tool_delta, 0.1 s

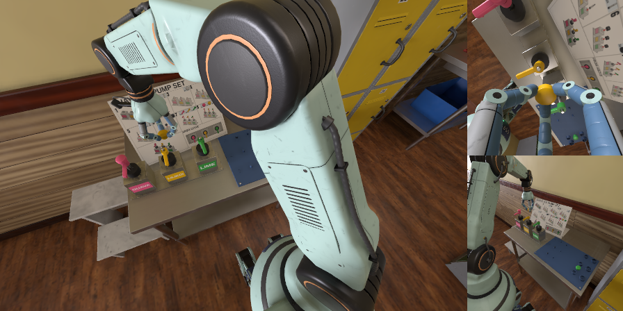R -228 443 376, 1 100 1, 58 -1 82, 24, tips 0 -20 145, 19 10 146, -16 9 146. Base. Head -21 57. Camera 703, 0 84 55, 100 0 0

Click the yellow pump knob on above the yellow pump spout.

R508480517501500500485t500527483i464479471m536479470
